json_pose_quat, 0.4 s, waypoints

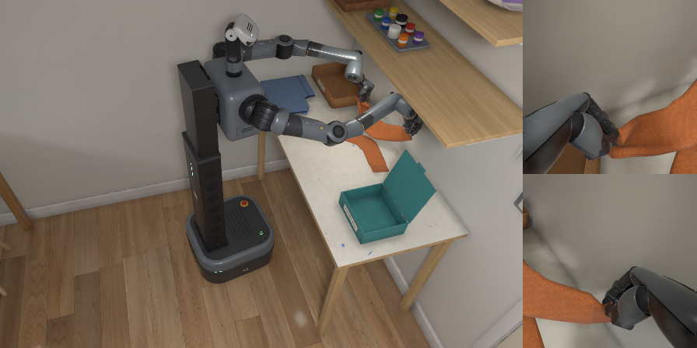R 792 -315 165, -1 1 -100, 99 16 -1, 0, tips 15 46 120, 24 57 125, 6 54 124, -13 50 121. L 740 -34 164, -1 -1 -100, -98 -18 1, 0, tips 15 -37 122, 23 -45 123, 6 -50 125, -13 -47 121. Base. Camera -488 -1339 1482, 30 60 -74, 90 -43 2
{"right": {"position": [0.792, -0.315, 0.165], "rotation": [0.009, -0.647, -0.763, -0.001], "gripper": 0.000, "thumb": [0.015, 0.046, 0.120], "index": [0.024, 0.057, 0.125], "middle": [0.006, 0.054, 0.124], "ring": [-0.013, 0.050, 0.121]}, "left": {"position": [0.740, -0.034, 0.164], "rotation": [0.006, 0.768, -0.640, -0.001], "gripper": 0.000, "thumb": [0.015, -0.037, 0.122], "index": [0.023, -0.045, 0.123], "middle": [0.006, -0.050, 0.125], "ring": [-0.013, -0.047, 0.121]}, "base": [0.000, 0.000, 0.000]}

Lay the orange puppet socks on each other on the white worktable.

{"right": {"position": [0.789, -0.315, 0.168], "rotation": [0.007, -0.647, -0.763, -0.003], "thumb": [0.022, 0.075, 0.103], "index": [0.022, 0.034, 0.113], "middle": [0.006, 0.042, 0.118], "ring": [-0.013, 0.051, 0.121]}, "left": {"position": [0.736, -0.034, 0.167], "rotation": [0.003, 0.768, -0.641, -0.002], "thumb": [0.022, -0.073, 0.103], "index": [0.021, -0.025, 0.111], "middle": [0.006, -0.036, 0.117], "ring": [-0.013, -0.048, 0.121]}, "base": [-0.001, 0.000, 0.000]}
